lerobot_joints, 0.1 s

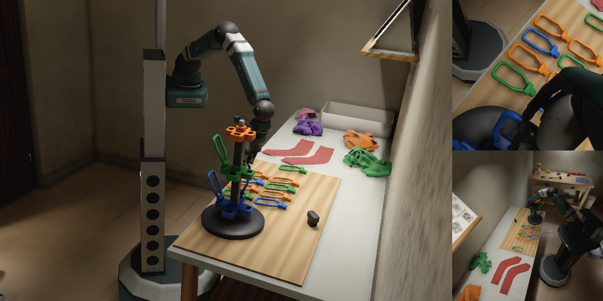R joints 67 53 82 54 -119, 232 -505 1044, -43 -34 -84, 45 72 -52, 0, tips 18 34 107, 19 53 109, 7 45 63. Torso joints 848. Base. Camera -153 -1931 1727, 20 90 -39, 98 -18 7
{"j1.pos": 67.2, "j2.pos": 53.4, "j3.pos": 82.3, "j4.pos": 54.3, "j5.pos": -119.1, "grip.pos": 0, "thumb_x.pos": 18.0, "thumb_y.pos": 34.2, "thumb_z.pos": 106.7, "index_x.pos": 18.8, "index_y.pos": 53.4, "index_z.pos": 108.8, "middle_x.pos": 6.5, "middle_y.pos": 44.7, "middle_z.pos": 63.2, "t1.pos": 848.2, "forward.pos": 0.0, "left.pos": 0.0, "turn_left.pos": 0.0}

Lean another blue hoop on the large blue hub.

{"j1.pos": 67.1, "j2.pos": 53.7, "j3.pos": 81.6, "j4.pos": 54.7, "j5.pos": -119.1, "grip.pos": 0, "thumb_x.pos": 18.8, "thumb_y.pos": 42.1, "thumb_z.pos": 102.8, "index_x.pos": 20.0, "index_y.pos": 45.8, "index_z.pos": 104.3, "middle_x.pos": 6.5, "middle_y.pos": 44.7, "middle_z.pos": 63.2, "t1.pos": 848.2, "forward.pos": 0.0, "left.pos": 0.0, "turn_left.pos": 0.0}
